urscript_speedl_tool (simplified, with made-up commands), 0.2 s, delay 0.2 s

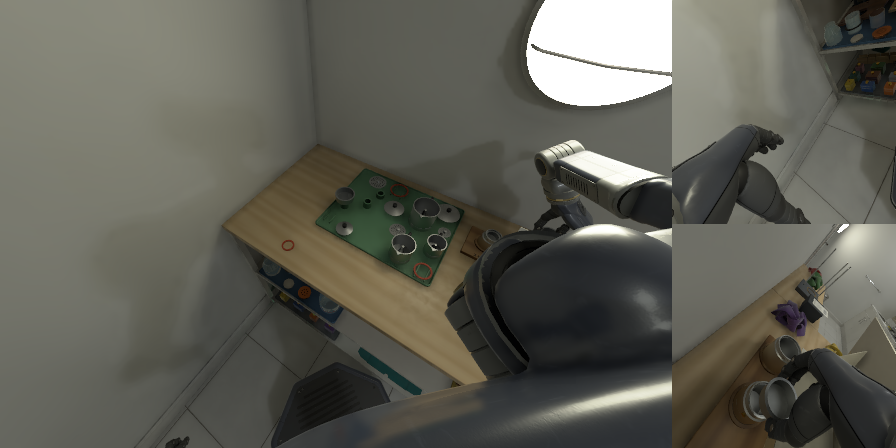R 584 543 369, -3 100 -5, 84 0 -54, 46, tips 15 15 124, 24 76 125, 6 75 125, -10 41 58, -22 41 53. L -377 858 -126, 0 100 0, 50 0 -87, 96, tips 15 12 123, 21 -106 124, 4 -106 125, -13 -107 122, -28 -104 102. Base. Camera 1491, 0 80 60, 100 0 0

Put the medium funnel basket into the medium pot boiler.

right: speedl(in_tool([0.002, 0.001, -0.005, -0.02, 0.01, 0.01]), a=5)
right: rq_move(172)
right: set_thumb([0.000, 0.000, 0.000])
right: set_index([0.000, 0.000, 0.000])
right: set_middle([0.000, 0.000, 0.000])
right: set_ring([0.000, 0.000, 0.000])
right: set_little([0.000, 0.000, 0.000])
left: speedl(in_tool([0.000, 0.000, 0.000, 0.00, 0.00, 0.00]), a=5)
left: rq_move(0)
left: set_thumb([0.000, 0.000, 0.000])
left: set_index([0.000, 0.000, 0.000])
left: set_middle([0.000, 0.000, 0.000])
left: set_ring([0.000, 0.000, 0.000])
left: set_little([0.000, 0.000, 0.000])
set_base([0.000, 0.000, 0.00])
